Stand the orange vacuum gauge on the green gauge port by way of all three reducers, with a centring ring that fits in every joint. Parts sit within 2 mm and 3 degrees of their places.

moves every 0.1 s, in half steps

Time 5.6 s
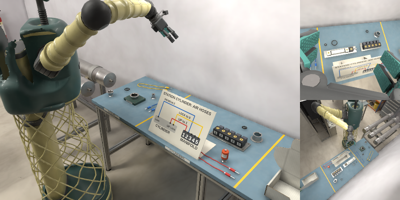C530 R526618637561577521532500405112e445558516

hold
hold
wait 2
B500500497
B500500489
R498498499 B500500479
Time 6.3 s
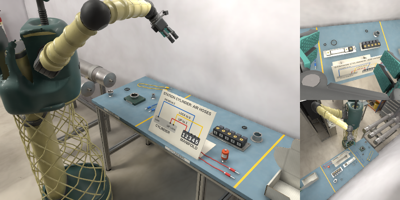C530 R527618636561577521532500405112e444558514

R497498497 B500500470
R498498495 B500500461
B500500452
B500500444
R498498499 B500500437
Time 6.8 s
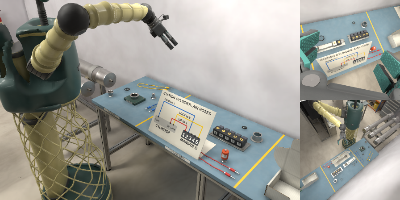C530 R525618604563577510516500401112e424558498

B500500431
B500500427
B500500423
B500500420
R497498501 B500500418
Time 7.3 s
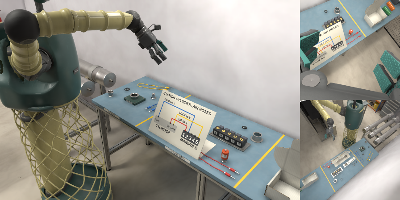C530 R510618552564577493488501401112e383558478

B500500418
B500500420
B500500422
B500500426
B500500431
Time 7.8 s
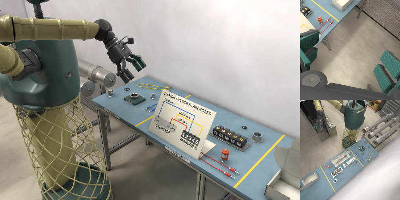C530 R478618504559577474459501409112e336558470

B500500436
B500500443
R503500503 B500500451
B500500459
B500500468
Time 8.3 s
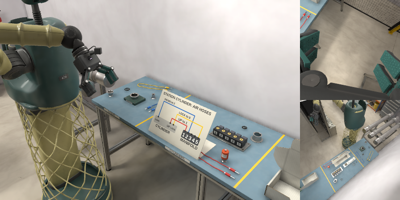C530 R450618478552577463442501419112e303558473

R504500501 B500500478
R504500501 B500500488
R506500502 B501500496
B507500500
B515500500
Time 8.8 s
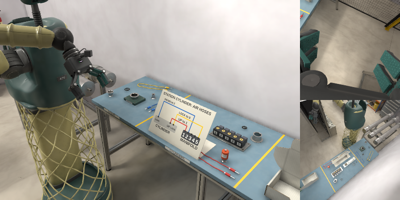C530 R444617473551577461438500421112e298558474

B524500500
R504504495 B532500501
B539500500
B546500500
B552500500
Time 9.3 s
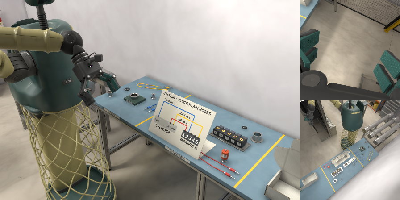C530 R457618459551577461438500421112e310558461

B557500500
B561500500
B563500500
B565500500
B566500500
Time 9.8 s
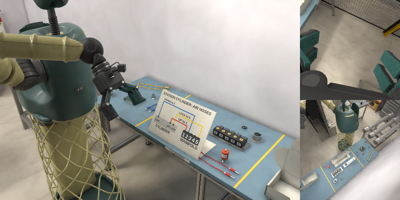C530 R479618435551577461438500421112e333558437

B565500500
B562500500
B558500500
B554500500
B549500500
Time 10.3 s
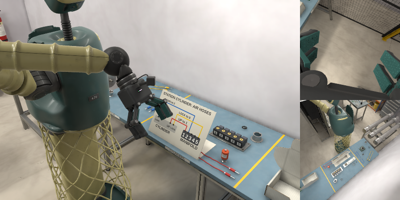C530 R502618412551577461438500421112e355558414

B543500500
B535500500
B527500500
B519500500
B510500500
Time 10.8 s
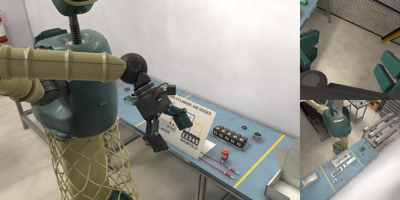C530 R514618399550577461438501421112e368558401

B503500501
B500500505
B498500511
B498500517
B498500523
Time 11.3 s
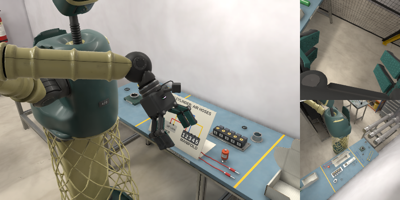C530 R519618402552577462441501420112e372558400

R505500504 B498500529
B497500535
R501498503498498499500 B497500540
R501500503 B497500545
R502500501500500500500 B496500550
